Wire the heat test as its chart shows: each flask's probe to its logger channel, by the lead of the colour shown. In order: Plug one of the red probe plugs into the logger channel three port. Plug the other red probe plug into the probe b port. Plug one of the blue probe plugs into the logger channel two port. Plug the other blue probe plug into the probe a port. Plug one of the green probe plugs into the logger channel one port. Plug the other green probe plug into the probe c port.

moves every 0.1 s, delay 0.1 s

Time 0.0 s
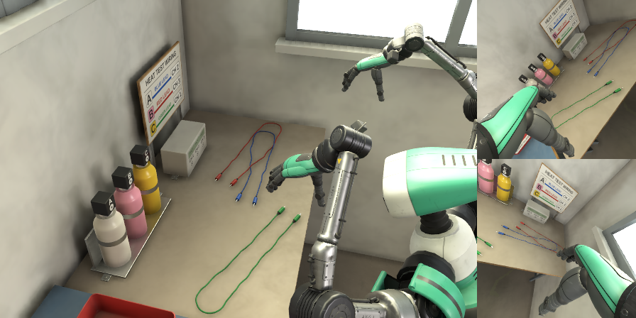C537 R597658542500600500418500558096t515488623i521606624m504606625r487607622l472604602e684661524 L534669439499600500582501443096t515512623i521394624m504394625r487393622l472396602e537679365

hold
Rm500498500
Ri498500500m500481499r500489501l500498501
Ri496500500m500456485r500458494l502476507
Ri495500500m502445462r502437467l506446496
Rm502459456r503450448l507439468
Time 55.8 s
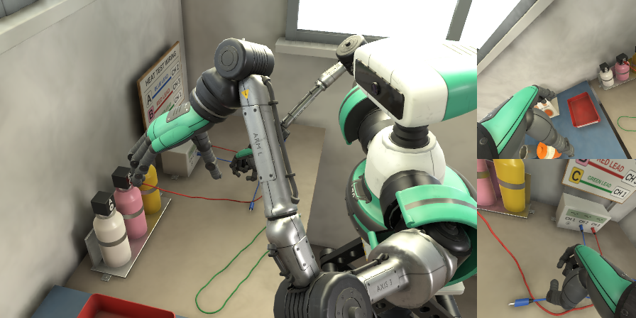C537 R504733526493596473419510557014t517526606i517567608m507543574r490541566l478539559e590634555 L474607382499600500600501495096t515512623i521394624m504394625r487393622l472396602e525621328

R520510465505473504500
R517518472504476504500
R510523483503483503500
R504522494501491501500
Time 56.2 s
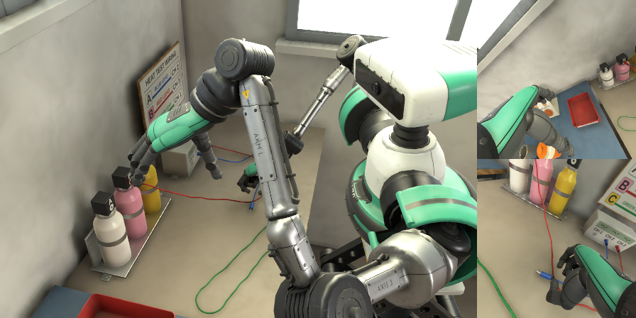C537 R512738513496598480403501523014t517526606i517567608m507543574r490541566l478539559e590634555 L474607382499600500600501495096t515512623i521394624m504394625r487393622l472396602e525621328

R501514499500496500500
hold
hold
hold
hold
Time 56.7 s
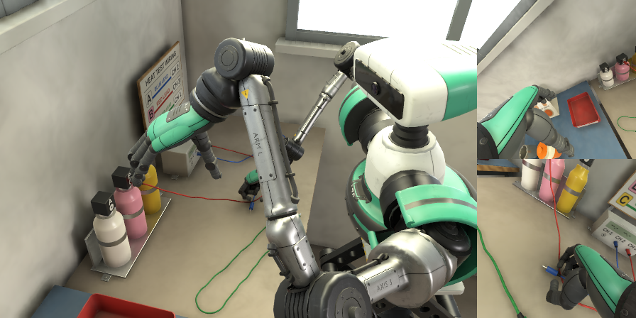C537 R513744512497598480402500518014t517526606i517567608m507543574r490541566l478539559e589639555 L474607382499600500600501495096t515512623i521394624m504394625r487393622l472396602e525621328

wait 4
R497501500500501500500
R495503500500502501500
R494505500501502501500
R494507500501502500500
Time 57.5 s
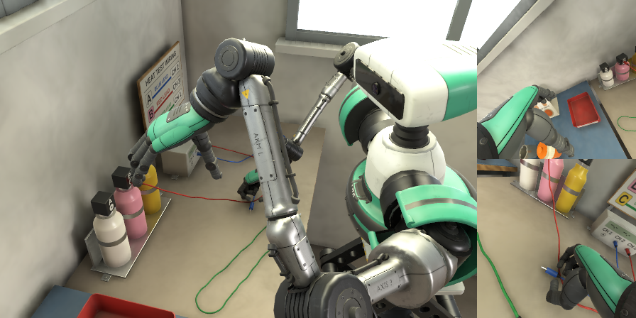C537 R512744512496598480402500520014t517526606i517567608m507543574r490541566l478539559e589640555 L474607382499600500600501495096t515512623i521394624m504394625r487393622l472396602e525621328

R496509500
R498511500
R499510500
R500507499
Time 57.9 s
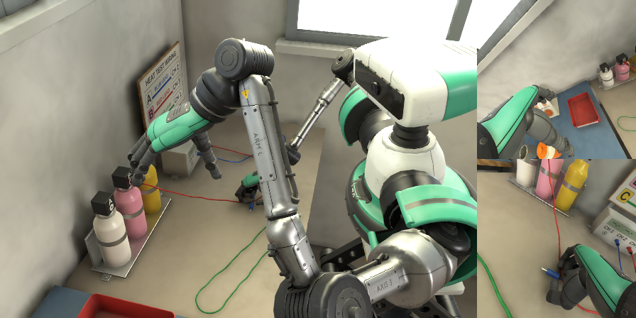C537 R510748513496598481402500521014t517526606i517567608m507543574r490541566l478539559e587645555 L474607382499600500600501495096t515512623i521394624m504394625r487393622l472396602e525621328

R501504500
hold
hold
Rt500503500i500498500
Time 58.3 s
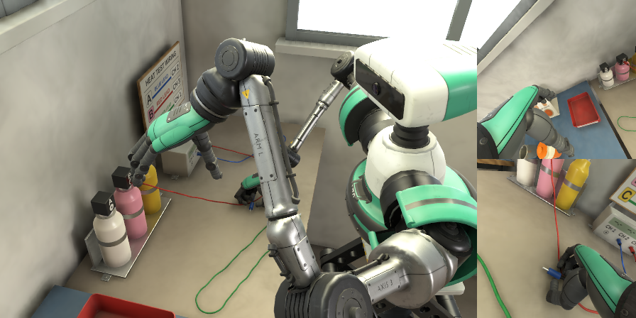C537 R509749512495598481402499521014t517526606i517567607m507543574r490541566l478539559e587646555 L474607382499600500600501495096t515512623i521394624m504394625r487393622l472396602e525621328

R501502499t500505500i500496500
hold
Rt500503500i500496501
Ri500501500
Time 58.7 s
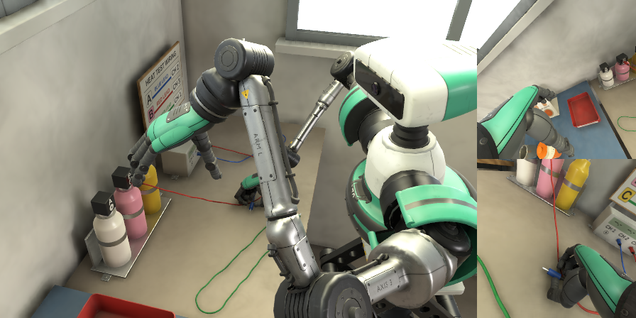C537 R509749512495598481402499521009t518531606i518565607m507543574r490541566l478539559e587647555 L474608382499600500600501495096t515512623i521394624m504394625r487393622l472396602e525621328

Rt500502500i500501500
Rt500502500
Rt500502500i500501501
Rt500502500
